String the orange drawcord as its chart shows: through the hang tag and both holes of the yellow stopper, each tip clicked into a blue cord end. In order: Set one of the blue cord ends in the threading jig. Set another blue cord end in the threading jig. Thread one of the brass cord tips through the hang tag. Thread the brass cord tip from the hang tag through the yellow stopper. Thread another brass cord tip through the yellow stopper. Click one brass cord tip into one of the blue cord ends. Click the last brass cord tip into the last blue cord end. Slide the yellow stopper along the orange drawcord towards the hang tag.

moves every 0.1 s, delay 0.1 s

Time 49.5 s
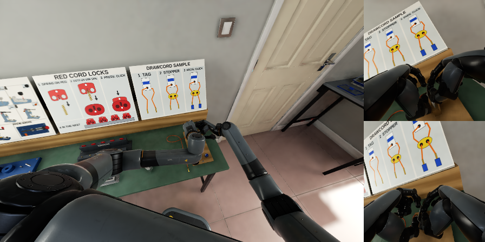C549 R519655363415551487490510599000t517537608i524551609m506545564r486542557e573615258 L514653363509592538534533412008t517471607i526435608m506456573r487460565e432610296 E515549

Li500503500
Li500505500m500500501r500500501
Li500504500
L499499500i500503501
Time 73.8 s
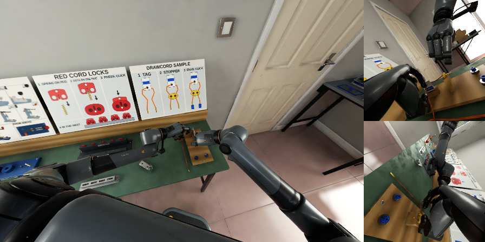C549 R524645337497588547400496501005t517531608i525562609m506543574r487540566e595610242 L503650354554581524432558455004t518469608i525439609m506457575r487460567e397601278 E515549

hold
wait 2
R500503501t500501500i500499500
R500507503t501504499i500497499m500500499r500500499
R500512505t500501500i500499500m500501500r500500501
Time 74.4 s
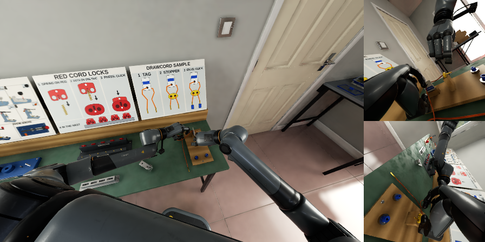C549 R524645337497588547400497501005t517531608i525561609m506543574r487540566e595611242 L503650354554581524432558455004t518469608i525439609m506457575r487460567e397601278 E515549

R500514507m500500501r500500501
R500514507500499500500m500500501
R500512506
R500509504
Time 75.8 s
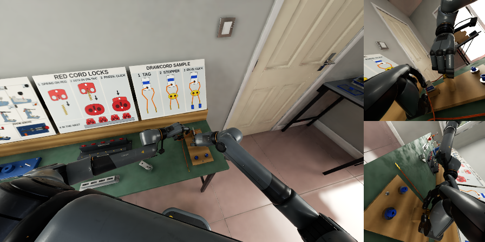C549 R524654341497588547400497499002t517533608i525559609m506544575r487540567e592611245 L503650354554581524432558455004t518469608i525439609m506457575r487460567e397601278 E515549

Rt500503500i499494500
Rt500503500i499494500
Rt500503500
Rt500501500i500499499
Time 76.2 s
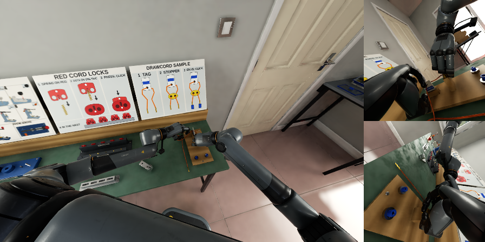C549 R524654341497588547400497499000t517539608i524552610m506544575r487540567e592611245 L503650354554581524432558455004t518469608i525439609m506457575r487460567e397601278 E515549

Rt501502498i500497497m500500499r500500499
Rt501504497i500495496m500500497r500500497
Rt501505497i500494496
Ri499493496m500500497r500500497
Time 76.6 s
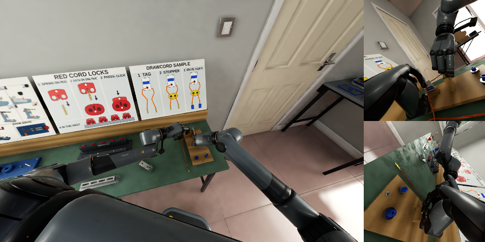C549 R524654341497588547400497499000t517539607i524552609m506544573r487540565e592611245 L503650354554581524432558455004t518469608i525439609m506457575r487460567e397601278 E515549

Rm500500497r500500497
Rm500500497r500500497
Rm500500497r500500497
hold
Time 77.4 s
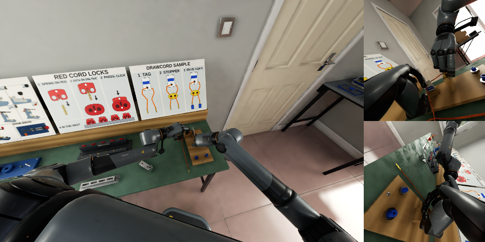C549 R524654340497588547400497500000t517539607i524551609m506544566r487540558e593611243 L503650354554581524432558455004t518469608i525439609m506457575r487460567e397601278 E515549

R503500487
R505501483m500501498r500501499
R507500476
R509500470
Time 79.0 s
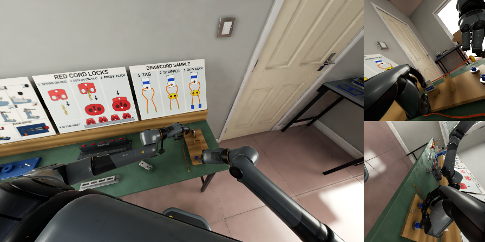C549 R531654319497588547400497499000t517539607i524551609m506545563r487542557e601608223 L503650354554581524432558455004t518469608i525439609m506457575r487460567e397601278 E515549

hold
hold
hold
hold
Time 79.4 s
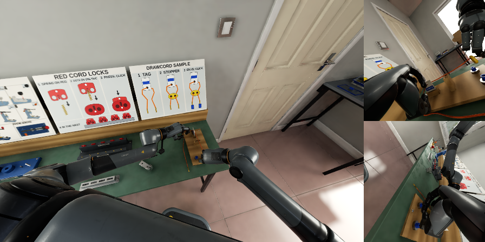C549 R531654319497588547400497499000t517539607i524551609m506545563r487542557e601608223 L503650354554581524432558455004t518469608i525439609m506457575r487460567e397601278 E515549

hold
hold
hold
hold
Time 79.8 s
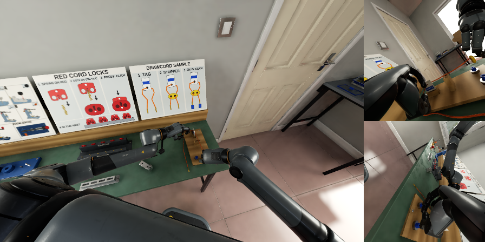C549 R531654319497588547400497499000t517539607i524551609m506545563r487542557e601608223 L503650354554581524432558455004t518469608i525439609m506457575r487460567e397601278 E515549

hold
hold
hold
hold
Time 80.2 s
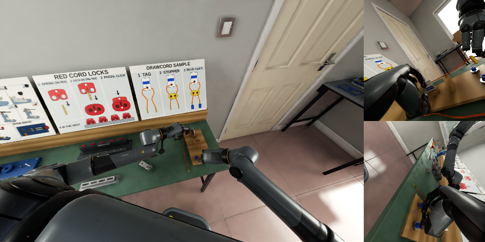C549 R531654319497588547400497499000t517539607i524551609m506545563r487542557e601608223 L503650354554581524432558455004t518469608i525439609m506457575r487460567e397601278 E515549

hold
hold
hold
hold
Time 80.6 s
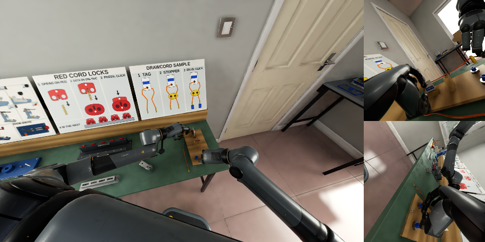C549 R531654319497588547400497499000t517539607i524551609m506545563r487542557e601608223 L503650354554581524432558455004t518469608i525439609m506457575r487460567e397601278 E515549

hold
hold
hold
hold
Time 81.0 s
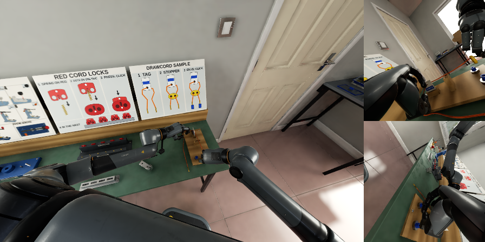C549 R531654319497588547400497499000t517539607i524551609m506545563r487542557e601608223 L503650354554581524432558455004t518469608i525439609m506457575r487460567e397601278 E515549

hold
hold
hold
hold
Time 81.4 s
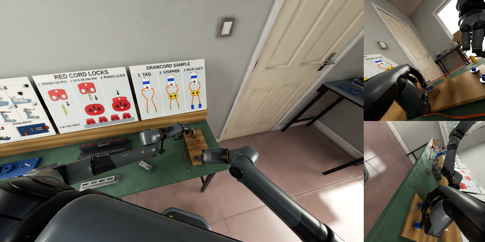C549 R531654319497588547400497499000t517539607i524551609m506545563r487542557e601608223 L503650354554581524432558455004t518469608i525439609m506457575r487460567e397601278 E515549

hold
hold
R503499502
R506497504
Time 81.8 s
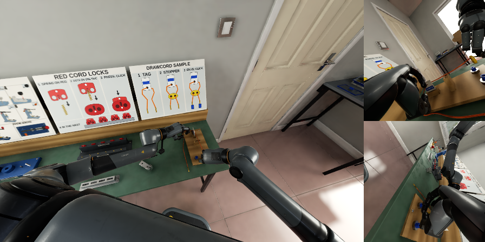C549 R531654319497588547400497499000t517539607i524551609m506545563r487542557e602608223 L503650354554581524432558455004t518469608i525439609m506457575r487460567e397601278 E515549

R512494509e503497503
R516492514
R517493520
R517495526
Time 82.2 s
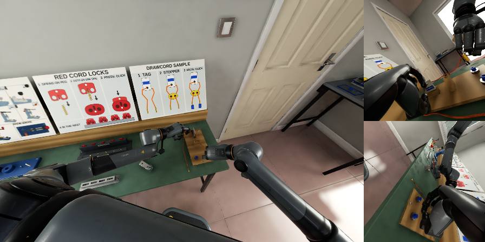C549 R538651325497588547400497500000t517539607i524551609m506545563r487542557e603606227 L503651354554581524432558455004t518469608i525439609m506457575r487460567e397601278 E515549

R513496531
R508497534
R500499533
R492500529
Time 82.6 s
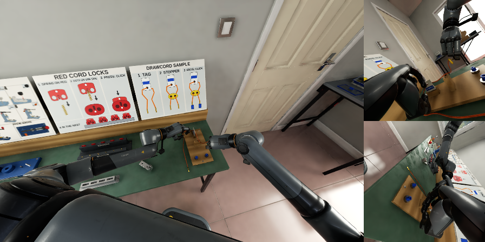C549 R541650338497588547400496499000t517539607i524551609m506545563r487542557e602605238 L503651354553581524432558455004t518469608i525439609m506457575r487460567e397601278 E515549

R485499524
R479499518
R477499509
R478500500
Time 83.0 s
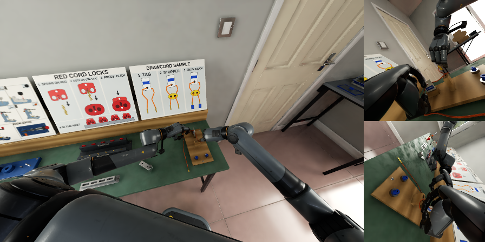C549 R533650346497588547400497499000t517539607i524551609m506545563r487542557e597607247 L503651354554581524432558455004t518469608i525439609m506457575r487460567e397601278 E515549

R480500493
R482500489
R486500489
R490501490
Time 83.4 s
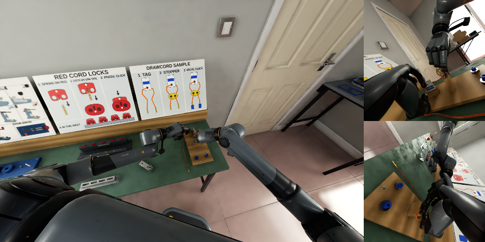C549 R526650343497588547400497500000t517539607i524551609m506545563r487542557e595609247 L503651354554581524432558455004t518469608i525439609m506457575r487460567e397601278 E515549

R494501492
R497501495
hold
hold
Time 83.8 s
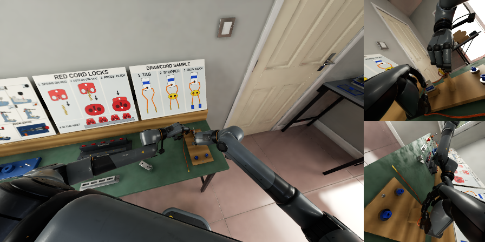C549 R524651341497588547400497500000t517539607i524551609m506545563r487542557e594610245 L503651354554581524432558455004t518469608i525439609m506457575r487460567e397601278 E515549

hold
hold
hold
hold
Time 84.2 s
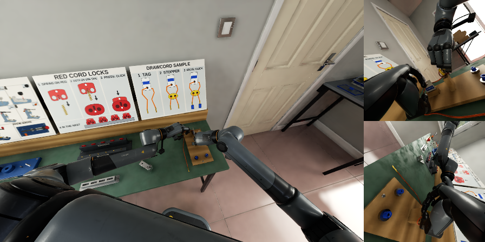C549 R524651341497588547400497500000t517539607i524551609m506545563r487542557e594610245 L503651354554581524432558455004t518469608i525439609m506457575r487460567e397601278 E515549

hold
hold
hold
hold
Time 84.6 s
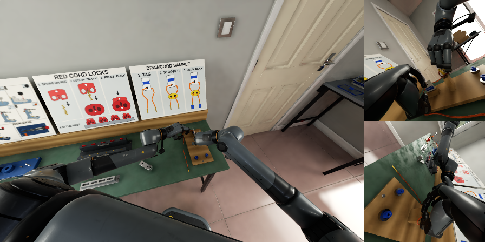C549 R524651341497588547400497500000t517539607i524551609m506545563r487542557e594610245 L503651354554581524432558455004t518469608i525439609m506457575r487460567e397601278 E515549

hold
hold
L501500502498498499500
L502500505495496499500
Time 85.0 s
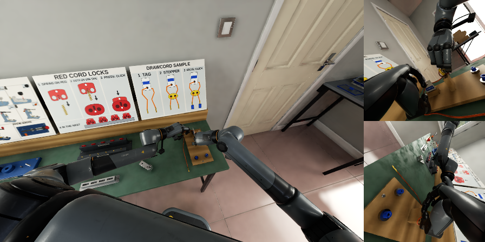C549 R524651341497588547400497500000t517539607i524551609m506545563r487542557e594610245 L503651354554581524433558454004t518469608i525439609m506457575r487460567e397601278 E515549

L503500509491492499500
L504499513488489498500
L505499515487488497500
L505500516487488498500
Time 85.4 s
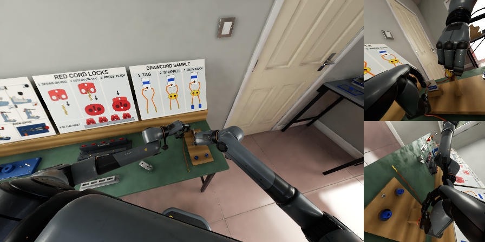C549 R524651341497588547400497500000t517539607i524551609m506545563r487542557e594610245 L505651359553583518443551436004t518469608i525439609m506457575r487460567e401604279 E515549

L505500515486487498500
L504500514487488498500
L503500511490491498500
L502500508494494499500
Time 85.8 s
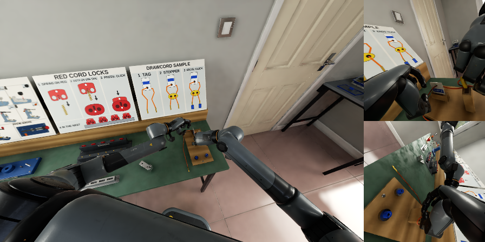C549 R524651341497588547400497500000t517539607i524551609m506545563r487542557e594610245 L507651365553584511456539419004t518469608i525439609m506457575r487460567e406608280 E515549

L501500503497497500500
hold
hold
hold
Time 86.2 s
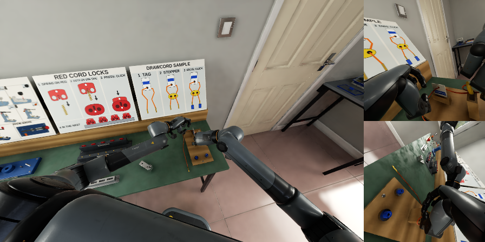C549 R524651341497588547400497500000t517539607i524551609m506545563r487542557e594610245 L507651366553584510458536417004t518469608i525439609m506457575r487460567e407608280 E515549

hold
R499500500 L502503502
R497500499 L503506503499500501500
R496500499 L505509504498500501500e505499509
R496501499 L506511504498500501500
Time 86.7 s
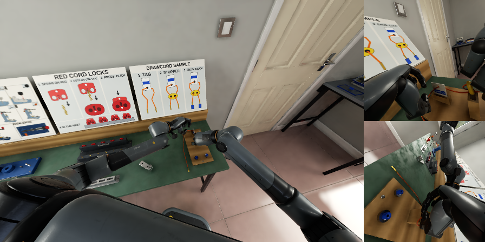C549 R523651341497588547400497500000t517539607i524551609m506545563r487542557e594610245 L508653367552585509458535416004t518469608i525439609m506457575r487460567e408608282 E515549

R497502499 L505510503
R498502499 L505508502
R499503499 L503506501
R500503499 L502504500
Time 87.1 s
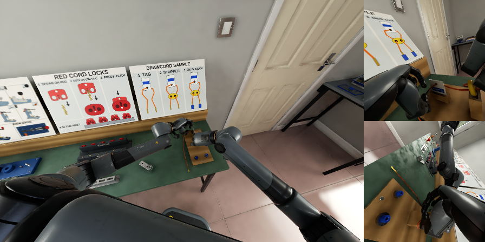C549 R522651340497588547400497500000t517539607i524551609m506545563r487542557e593610245 L510657368552585508458534416004t518469608i525439609m506457575r487460567e411609283 E515549

R500503499
hold
hold
hold
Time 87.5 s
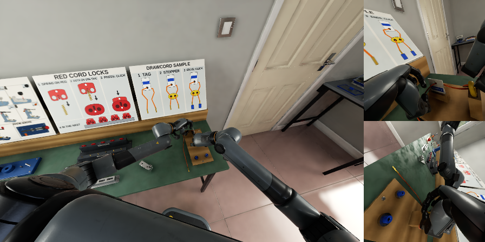C549 R522652340497588547400497500000t517539607i524551609m506545563r487542557e593611245 L511658368552585508458534416004t518469608i525439609m506457575r487460567e412610283 E515549

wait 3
Lt500496500i500505500
hold
Rt503505498i500493495r500501499 Li500505500
Lt500497500i500505500
Lt500497500i500505500
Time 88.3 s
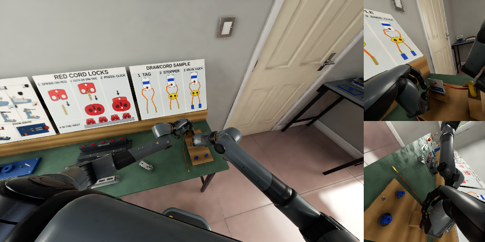C549 R522652340497588547400497500000t517539607i524551609m506545563r486542556e593611245 L511658368552585508458534416000t518465608i525444609m506457575r487460567e412610283 E515549

Lt500497500i500505500
Lt500496500i500504500
Lt500496500i500505499
Lt500495500
Lt500495499
Lt500494499
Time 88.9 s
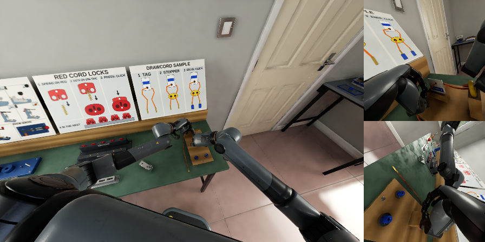C549 R522652340497588547400497500000t517539607i524551609m506545563r486543556e593611245 L511658368552585508458534416000t517460609i524450609m506457575r487460567e412610283 E515549

Lt501494498
Lt501497498i500502498
Lt502495497i500505497m500500498r500499498
L499500500t502493496i500507495m500500497r500500497
L496499501m500500497r500500497
L490498501m500500497r500500497
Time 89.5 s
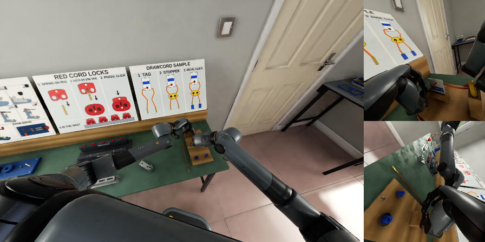C549 R522652340497588547400497500000t517539607i524551609m506545563r486543556e593611245 L510657368552585508458534416000t516458608i524450609m506457572r487460564e411609283 E515549

L484497502m500500497r500500497
L480497503m500500497r500500497
L479496503m500500497r500500497
L480496503t502497499i500502499m500500497r500499498
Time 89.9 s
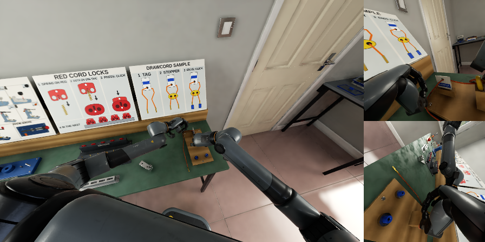C549 R522652340497588547400497500000t517539607i524551609m506545563r486543556e593611245 L502656369552585508458534416000t516458608i524450609m506456569r487460560e405605283 E515549

L482497503m500499500r500499501
L484497502t502498499i500501499m500500502
L486497502t501499499i500500499m500500504r500500503
L487498502r500500503
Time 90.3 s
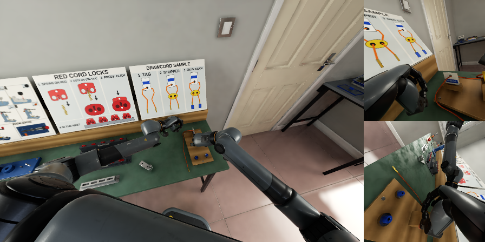C549 R522652340497588547400497500000t517539607i524551609m506545563r486543556e593611245 L495655370552585508458534416000t516459608i524449609m506456570r487459561e400600284 E515549

L487498502t501498499i500501499m500500502
L489498501t501497498i500502498r500500501
L493499501i500502499m500500499r500500499
L497499501m500500498r500500498
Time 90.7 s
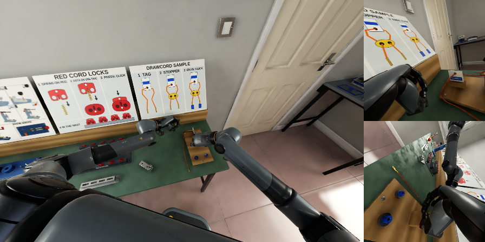C549 R522652340497588547400497500000t517539607i524551609m506545563r486543556e593611245 L491654371552585508458534416000t516458607i524449608m506456571r487459563e397597284 E515549

Lt501498499
hold
L499500501499500500500m500500499
hold
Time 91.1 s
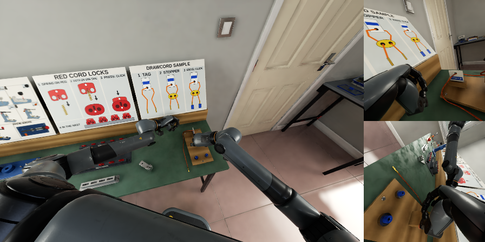C549 R522652340497588547400497500000t517539607i524551609m506545563r486543556e593611245 L490654371552585508458534416000t516458607i524449609m506456569r487459562e397597284 E515549

hold
Lt501499499
Li500501499
hold
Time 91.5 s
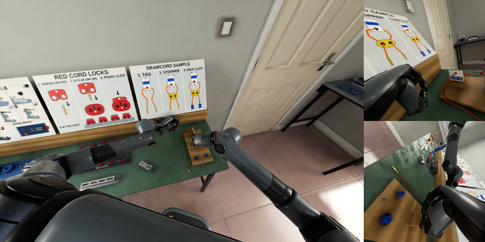C549 R522652340497588547400497500000t517539607i524551609m506545563r486543556e593611245 L490654371552585508458534416000t516459607i524449609m506456569r487459562e397597284 E515549

hold
hold
hold
hold
hold
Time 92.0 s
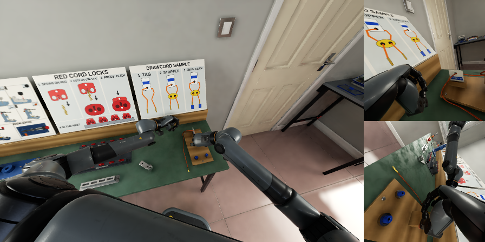C549 R522652340497588547400497500000t517539607i524551609m506545563r486543556e593611245 L490654371552585508458534416000t516459607i524449608m506456569r487459562e397597284 E515549

hold
hold
L506500499
L514499497t501502500i500498500m500500501r500500501
L525498495t501507500i501492501m500500504r500500503
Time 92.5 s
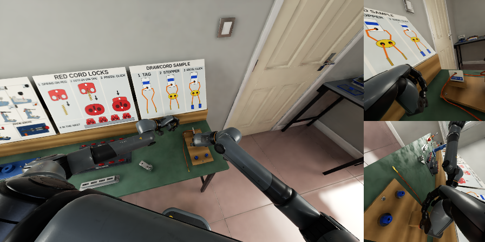C549 R522652340497588547400497500000t517539607i524551609m506545563r486543556e593611245 L492654370552585508458533416000t516459607i524449608m506456569r487459562e398599284 E515549

L533497493t500511501i501489501m500500506r500501505
L534499493t500509500
L529502494
L520506497
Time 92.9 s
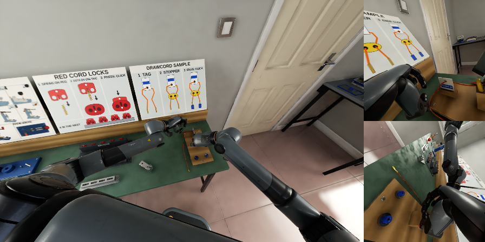C549 R522652340497588547400497500000t517539607i524551609m506545563r486543556e593611245 L505654368552585507458533416005t516469607i525438609m506456575r487460566e407607283 E515549

L513509500t501500500
L508509501
L505507500i500501499
L503505500t500499500
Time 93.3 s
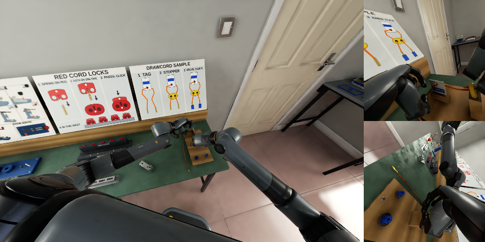C549 R522652340497588547400497500000t517539607i524551609m506545563r486543556e593611245 L510657368552585507458533416006t517470607i525437609m506456575r487460567e411610283 E515549

L502503500i500501500
hold
hold
L500500500
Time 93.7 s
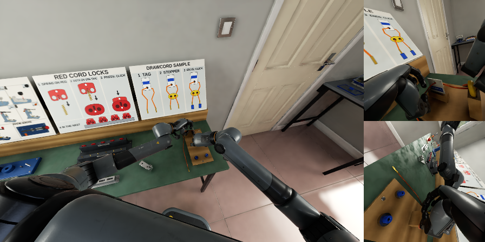C549 R522652340497588547400497500000t517539607i524551609m506545563r486543556e593611245 L511658368552585507458533416005t517469607i525438609m506456575r487460567e412610283 E515549

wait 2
L500501500
L501502500
L501502500
hold
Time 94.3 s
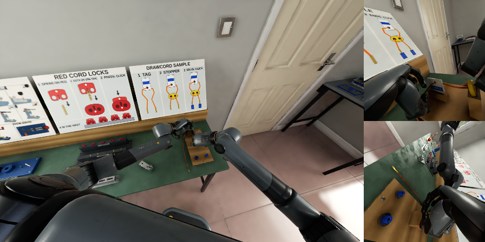C549 R522652340497588547400497500000t517539607i524551609m506545563r486543556e593611245 L511659368552585507458533416005t517469607i525438609m506456575r487460567e412610283 E515549

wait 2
Lt500496501i499505500
hold
Lt500496500i499505500
Lt500497500i499506500
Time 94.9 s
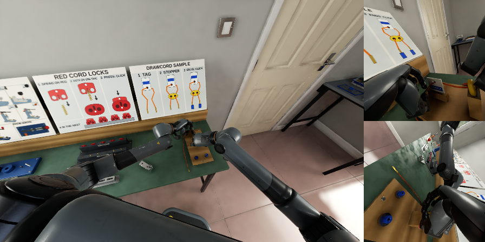C549 R522652340497588547400497500000t517539607i524551609m506545563r486543556e593611245 L511659368552585507458533416000t517466608i525443609m506456575r487460567e413610283 E515549

Lt500497500
Lt500497500i499505500
Lt500496500i499505499
Lt500495499i499505498
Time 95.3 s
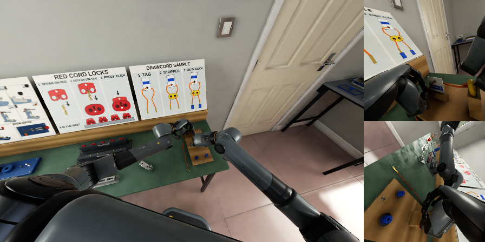C549 R522652340497588547400497500000t517539607i524551609m506545563r486543556e593611245 L511659368552585507458533416000t517463608i524448609m506456575r487460567e413610283 E515549

Lt500495499
Lt500494499
Lt501497498
Lt501495497i500506496m500500497r500499498
Lt501493495i499508494r500500497
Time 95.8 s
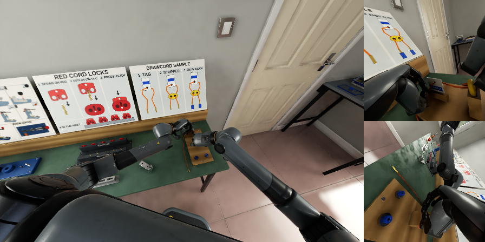C549 R522652340497588547400497500000t517539607i524551609m506545563r486543556e593611245 L511659368552585507458533416000t517460609i524450610m506456575r487460567e413610283 E515549

Lm500500497r500500497
Lt501493496m500500497r500500497
Lm500500497r500500497
Lm500500497r500500497
Lm500500497r500500497
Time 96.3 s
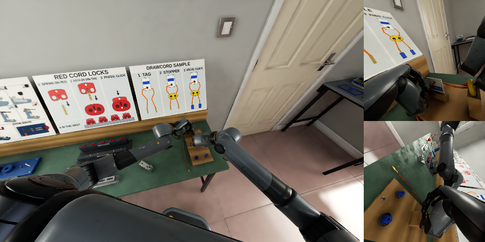C549 R522652340497588547400497500000t517539607i524551609m506545563r486543556e593611245 L511659368552585507458533416000t517460608i524450609m506456569r487460562e413610283 E515549

Lm500500497
Lm500500497r500499497
Lm500500497
hold
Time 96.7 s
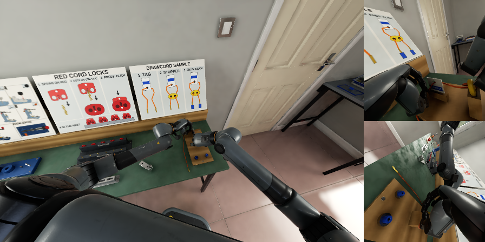C549 R522652340497588547400497500000t517539607i524551609m506545563r486543556e593611245 L511659368552585507458533416000t517460608i524450609m506456566r487459558e413610283 E515549

L498499500m500499498r500499499
L494498500
L489497499r500499499
L483496498
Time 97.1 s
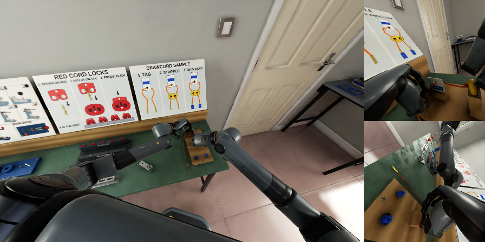C549 R522652340497588547400497500000t517539607i524551609m506545563r486543556e593611245 L509658368552585507458533416000t517460608i524450609m506455563r487458557e410609283 E515549

L479496498
L479495498
L479495498
L481496498
